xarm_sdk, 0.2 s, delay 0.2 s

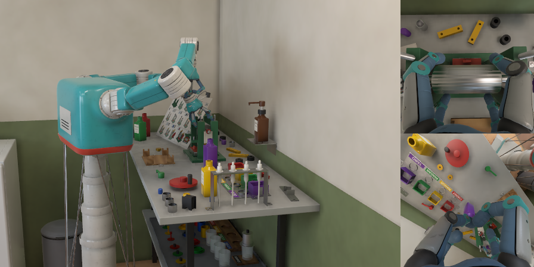R 308 -352 348, -1 0 -100, 27 96 0, 37, tips 0 11 109, 19 0 91, 0 61 124, -19 0 91. L 543 -48 173, 48 -14 -87, 40 -85 35, 95, tips 0 54 123, 54 0 123, 0 -55 123, -54 0 123. Base. Camera -662 -2252 646, 46 86 -21, 88 -47 0
right.set_servo_cartesian([308.1, -352.3, 347.6, 179.9, -0.4, 164.6])
right.set_gripper_position(248)
right.move_thumb(0.0, 10.8, 109.0)
right.move_index(19.2, 0.0, 90.9)
right.move_middle(0.0, 61.0, 123.6)
right.move_ring(-19.3, 0.0, 91.2)
left.set_servo_cartesian([543.0, -48.0, 173.4, 157.9, -20.5, 33.2])
left.set_gripper_position(641)
left.move_thumb(0.0, 53.9, 123.4)
left.move_index(54.0, 0.0, 123.4)
left.move_middle(0.0, -54.5, 123.3)
left.move_ring(-54.0, 0.0, 123.2)
base.move(0.0, 0.0, 0.0)

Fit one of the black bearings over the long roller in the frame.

right.set_servo_cartesian([308.5, -352.4, 347.5, 179.9, -0.4, 164.6])
right.move_thumb(0.0, 10.3, 109.5)
right.move_index(19.2, 0.0, 91.3)
right.move_middle(0.0, 61.6, 124.4)
right.move_ring(-19.7, 0.0, 91.3)
left.set_servo_cartesian([544.5, -48.2, 202.5, 157.9, -20.6, 33.1])
left.set_gripper_position(633)
left.move_thumb(0.0, 53.8, 123.5)
left.move_index(53.7, 0.0, 123.4)
left.move_middle(0.0, -53.6, 123.4)
left.move_ring(-53.5, 0.0, 123.3)
base.move(-0.1, 0.0, 0.0)
